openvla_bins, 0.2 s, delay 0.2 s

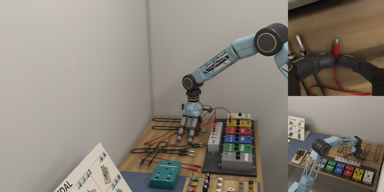R 259 192 1894, 6 95 29, -54 28 -80, 2, tips 0 -14 159, 30 112 167, 0 12 161, -30 111 168. Base. Camera 722, -5 -96 -27

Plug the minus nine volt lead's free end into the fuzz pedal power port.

128 127 127 128 128 128 0 128 128 128 128 128 128 128 128 128 128 128 128 128 128 128
